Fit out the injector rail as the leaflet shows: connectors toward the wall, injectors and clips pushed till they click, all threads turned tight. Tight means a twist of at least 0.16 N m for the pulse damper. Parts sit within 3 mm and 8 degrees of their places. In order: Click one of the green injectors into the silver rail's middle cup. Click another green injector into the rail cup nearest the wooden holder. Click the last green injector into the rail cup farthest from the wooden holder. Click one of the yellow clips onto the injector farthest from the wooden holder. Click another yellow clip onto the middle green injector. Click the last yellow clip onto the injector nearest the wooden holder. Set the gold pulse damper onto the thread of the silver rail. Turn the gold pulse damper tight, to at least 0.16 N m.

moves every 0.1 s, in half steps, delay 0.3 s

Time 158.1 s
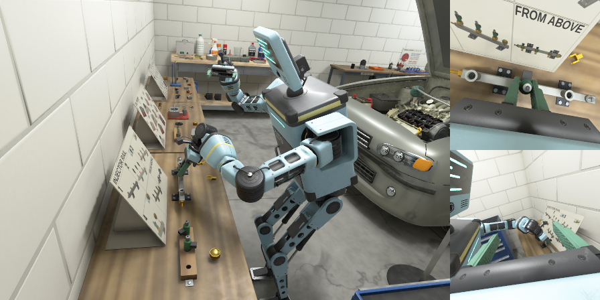C526 R499567584490509401401501510110e534624673 L463655506452587493483499599023e531624447

L500528500
L500518500
L500506500
L500498500
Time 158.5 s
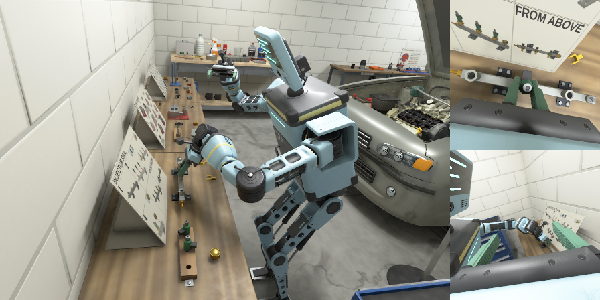C526 R499567584490509401401501510110e535624673 L463656506450587492483499599023e531624447

L500490500
L500488500
hold
hold
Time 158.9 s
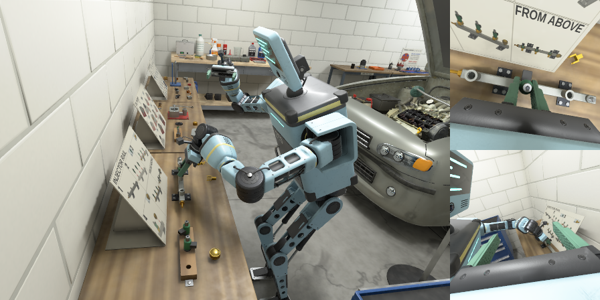C526 R499567584490509401401501510110e534624673 L463656506451587492484499599023e531624447

L498488501500500500516
hold
hold
hold
hold
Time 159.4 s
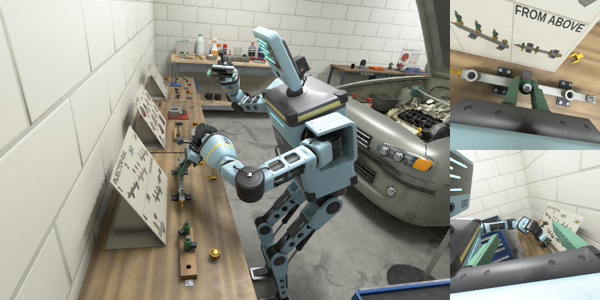C526 R499567584490509401401501510110e534624673 L463655506451587492484499599029e531624447

hold
hold
L504472500497508497500
L510444498491518495500
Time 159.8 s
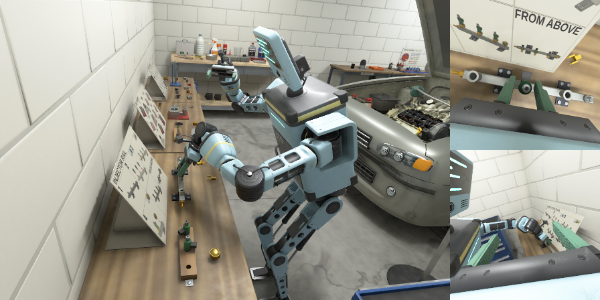C526 R499567584490509401401501510110e535624673 L463654506452587492484500599039e531623448

L520424485480540489500
L532428467469564483500
L543444443465578480500
L550470424467580479500
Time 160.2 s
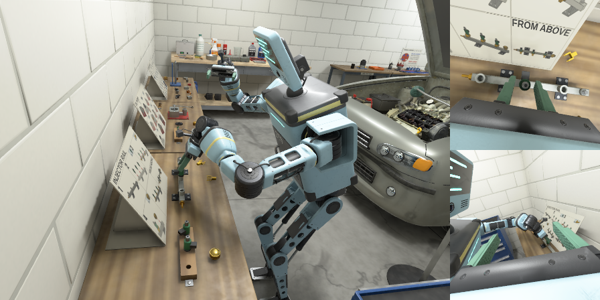C526 R499567584490509401401501510110e534624673 L465646506453588493494505600039e530620447

L553490415468582481500
L552504413471584482500
L549514412472584481500
L544516409474584481500
